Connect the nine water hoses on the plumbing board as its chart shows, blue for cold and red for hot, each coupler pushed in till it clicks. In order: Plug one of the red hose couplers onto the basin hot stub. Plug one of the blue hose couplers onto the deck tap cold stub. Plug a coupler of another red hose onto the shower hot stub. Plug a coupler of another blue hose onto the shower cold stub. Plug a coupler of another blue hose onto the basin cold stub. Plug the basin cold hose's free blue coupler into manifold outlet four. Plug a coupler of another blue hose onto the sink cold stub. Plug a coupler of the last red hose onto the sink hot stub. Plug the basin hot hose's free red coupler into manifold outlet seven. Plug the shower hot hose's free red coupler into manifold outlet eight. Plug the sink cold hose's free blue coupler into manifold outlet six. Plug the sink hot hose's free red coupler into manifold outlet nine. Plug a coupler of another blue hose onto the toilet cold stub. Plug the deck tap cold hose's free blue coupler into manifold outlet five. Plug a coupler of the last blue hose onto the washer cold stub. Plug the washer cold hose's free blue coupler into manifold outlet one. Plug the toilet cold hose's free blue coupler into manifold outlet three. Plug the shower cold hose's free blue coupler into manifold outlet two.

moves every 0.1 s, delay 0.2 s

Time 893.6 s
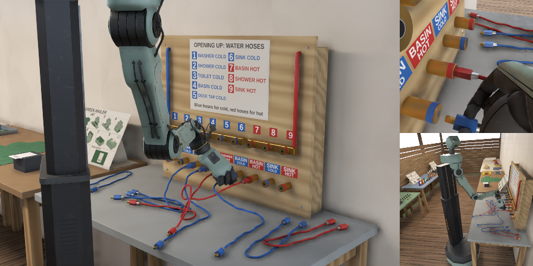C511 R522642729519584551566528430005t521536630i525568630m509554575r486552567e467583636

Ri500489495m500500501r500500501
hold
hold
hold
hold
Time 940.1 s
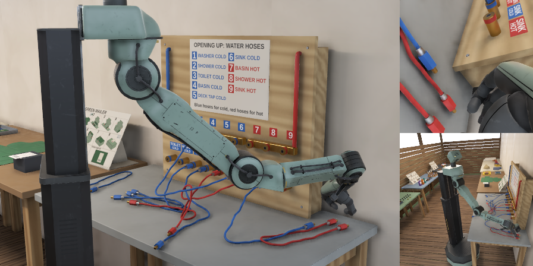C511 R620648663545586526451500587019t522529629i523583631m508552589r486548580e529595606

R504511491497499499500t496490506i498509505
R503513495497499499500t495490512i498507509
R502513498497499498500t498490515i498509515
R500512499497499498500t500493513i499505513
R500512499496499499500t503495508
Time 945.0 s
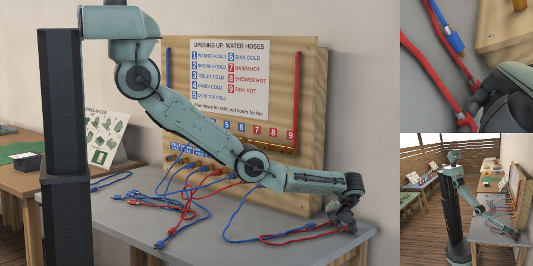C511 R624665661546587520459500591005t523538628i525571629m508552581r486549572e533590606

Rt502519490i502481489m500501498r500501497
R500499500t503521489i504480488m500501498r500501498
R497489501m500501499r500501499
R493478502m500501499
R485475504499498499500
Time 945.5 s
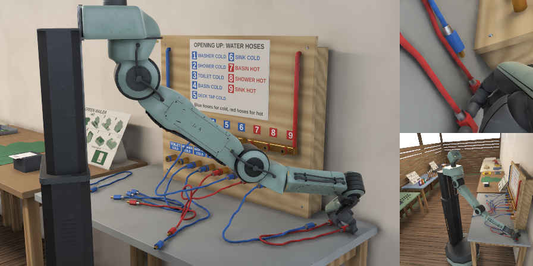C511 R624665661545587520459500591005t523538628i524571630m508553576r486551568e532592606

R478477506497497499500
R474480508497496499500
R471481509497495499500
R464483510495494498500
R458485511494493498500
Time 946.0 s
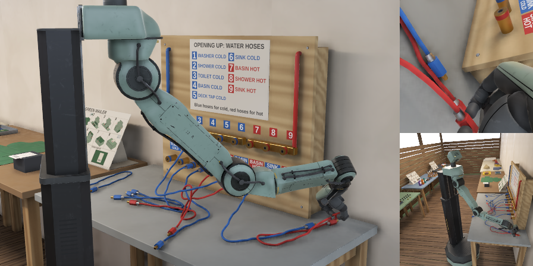C511 R613652664546586520455504589005t523538628i524571630m508554576r486551568e520604607

R450487514494492498500
R444488517493491497500
R441490519493490496500
R442491521493490496500
R447493524494491497500
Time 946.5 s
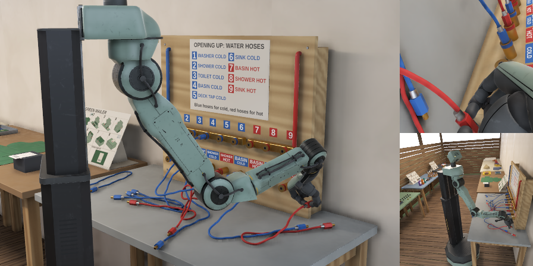C511 R587645671549585517443517581005t523538628i524571630m508554576r486551568e502615609

R455494528495493498500
R474497530496495499500
R494499529
R503500520500499500500
R502500508
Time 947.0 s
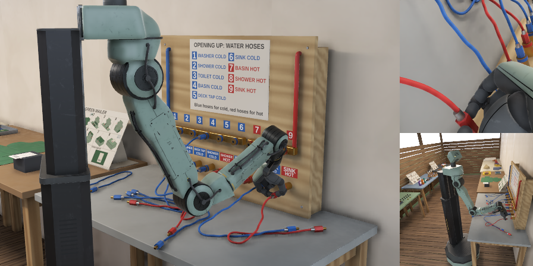C511 R565641685552584515435528571005t523538628i524571630m508554575r486551568e494617616

hold
hold
hold
R503500504
R504499507501500501500
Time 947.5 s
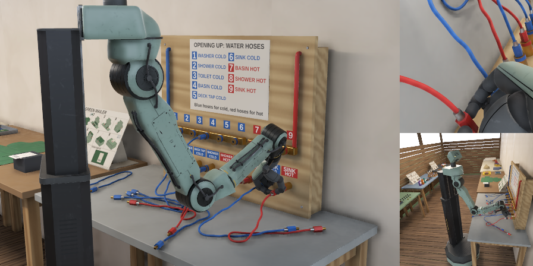C511 R566641689552584516434528570005t523538628i524571630m508554575r486551568e495616617

R504498506
R503499503
R502500502
R502500502499500501500
R502499502497499503500
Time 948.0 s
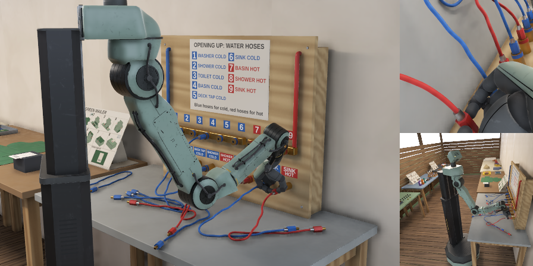C511 R568641691551584516434526570005t523538628i524571630m508554575r486551568e497615618

R503497502496499504500
R504497502496499504500
R505497502496499504500
R504497501
hold
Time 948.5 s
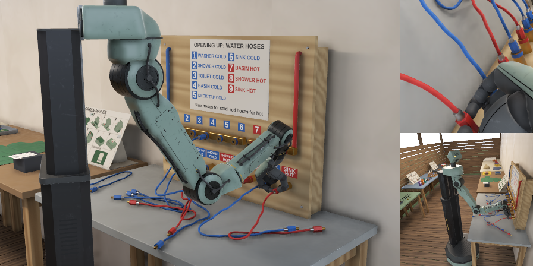C511 R569641692546588512431527568005t523539628i524571630m508554575r486551568e502611622

R503498501500500500500
R503498500
R504499500
R506499502500501500500
R508498504
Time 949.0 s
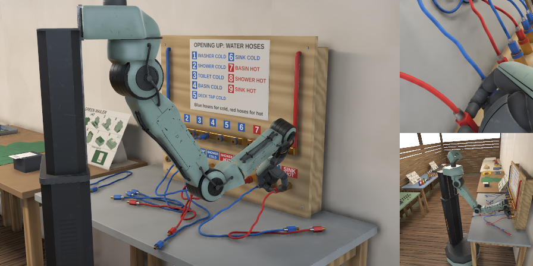C511 R569640692544589511430527567005t523539628i524571630m508554575r486551568e503610623

R509498504
R511497505
R513497506
R514497506
R513497505
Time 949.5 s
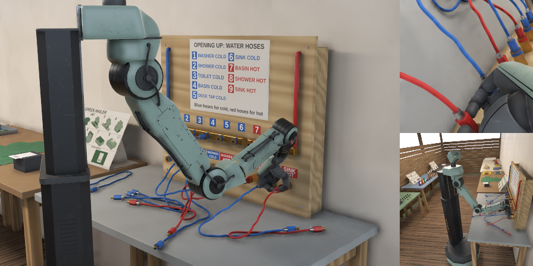C511 R570641693544589510430526566004t524539627i524571630m508554575r486551568e505609624

R510497503
hold
hold
R506499502t500510495i502488494
R503500501t499500500i500499500
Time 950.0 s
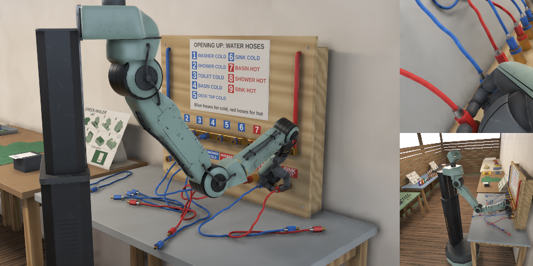C511 R571640694544589510430527566004t525540627i524572630m508554575r486551568e505608625

R502500500t500499500i500501500
R502501501
Rt500499500
R501501500t500499500i500501500
Rt500495501i499505500m500500501r500500501
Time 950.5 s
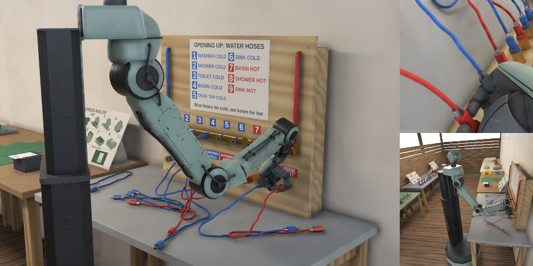C511 R571640694545589511431527567007t525538627i524574630m508554575r486551568e505609625

R498499498t499490501i499510500m500499506r500498505
R491491493501500500500t498490502i499509500m500499507r500499506
R483483487504499499500t498496500m500500507r500499506
R479481479510498497500i500501500m500500507r500499506
R478484472515497496500t499502500i500499500m500499506r500499505
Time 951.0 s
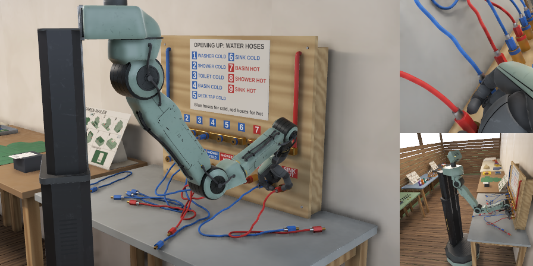C511 R569638692545589512431526567021t524528629i523584630m508553582r486550573e502611622

R480492470512498497500m500499505r500499504
R483500473506499498500
R490503484
R496502495
hold
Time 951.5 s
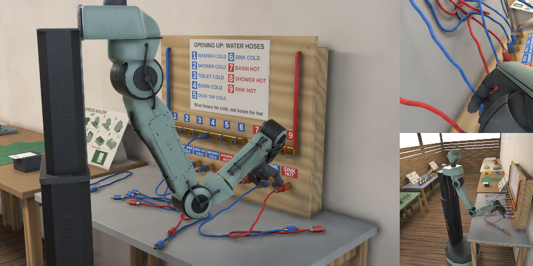C511 R558632679549582529430517569019t522530629i523583630m508552589r486548579e489620608

hold
hold
R500497500
R500491500e501491500
R500484500e500483500
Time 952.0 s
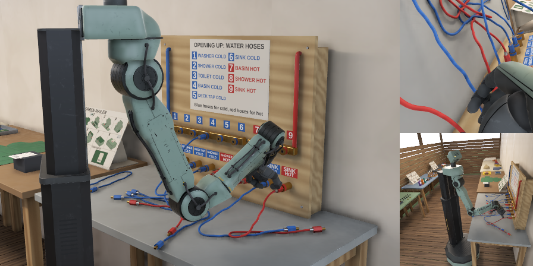C511 R558633679549582529430518569019t522530629i523583630m508552590r486548579e490620609

R500479500e500479500
R500475499e502478501
R500475500e502478501
R500477500e502479501
R500481500e500480500
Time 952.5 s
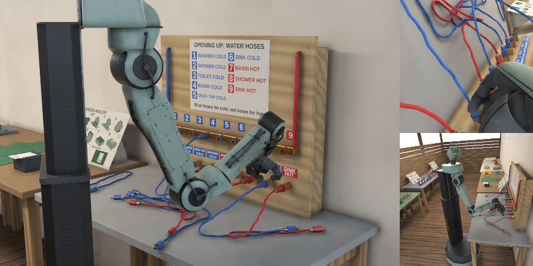C511 R558622679549582529430518569019t522530629i523583630m508552590r486548579e490610609

R500480500e500479500
R500479500e500479500
R500479500e501479500
R500480500e500479500
R500480500e500479500
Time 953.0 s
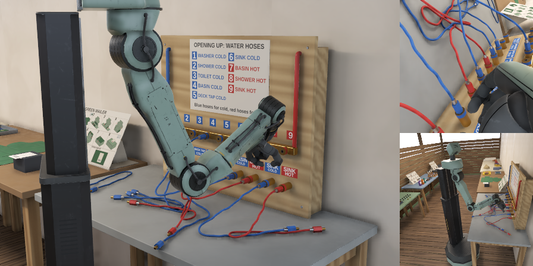C511 R558610679549582529430518569019t522530629i523583630m508552590r486548579e490598609

R500480500e500479500
R500482500e499480499
R500487500e498482498
R500494500e498490499
hold
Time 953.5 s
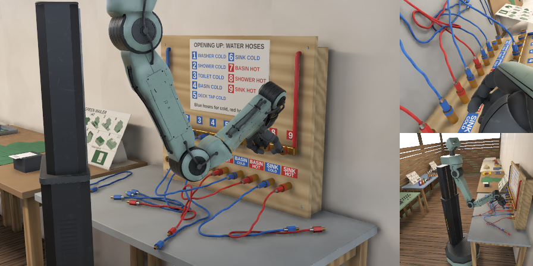C511 R558600679549583529430518569019t522530629i523583630m508552590r486548579e490587609

hold
hold
hold
R487503498
R474509497499500501500
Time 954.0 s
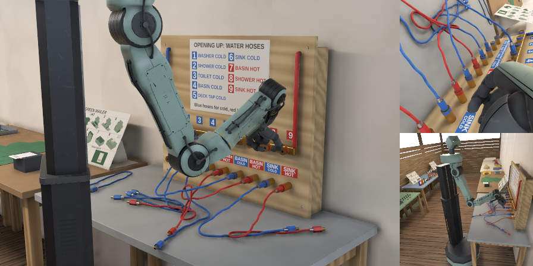C511 R558599679549583529430518569019t522530629i523583630m508552590r486548579e490587609

R463516496496498505500
R456522496493497510500
R453526496490496513500
R452528496488496515500
R451529496487496516500
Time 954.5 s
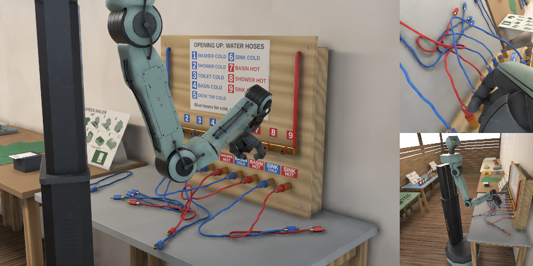C511 R540607677540589523426516566019t522530629i523583630m508552590r486548579e481590606

R451529496488497515500
R450530495489498514500
R451530495490499513500
R452531495489499513500
R453532495488498513500
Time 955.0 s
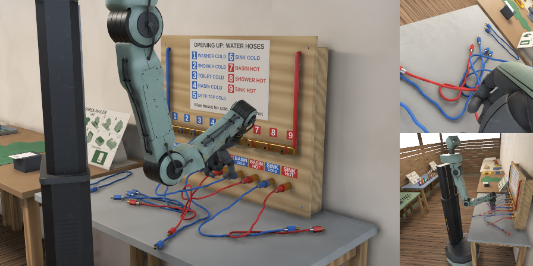C511 R509626673512599502419509558019t522530629i523583630m508552590r486548579e470592603

R454534495487497513500
R456534495486496513500
R460533494486495512500
R467532494487494510500
R477529494489494508500
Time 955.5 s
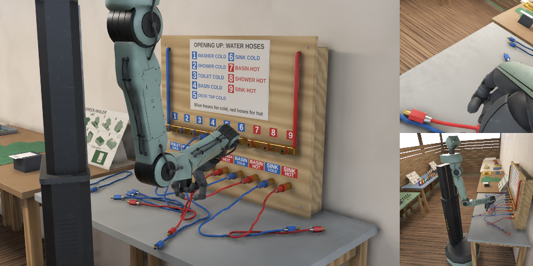C511 R484644668490596475414504551019t522530629i523583630m508552590r486548579e466593603

R486524495491494507500
R493514497
R498504500499499501500
R500499500
hold
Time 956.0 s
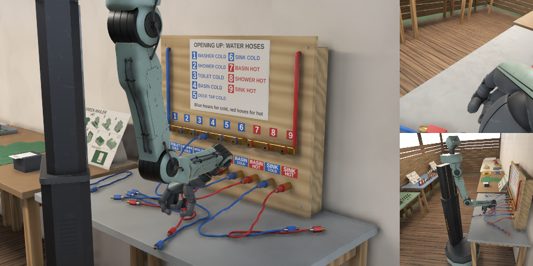C511 R476654666484591461410503543019t522530629i523583630m508552590r486548579e468592608

hold
hold
R495500496501501501500t500496500i500504500
R489501492502502502500t499492501i499507501
R487501491501501503500t497490507i498510507
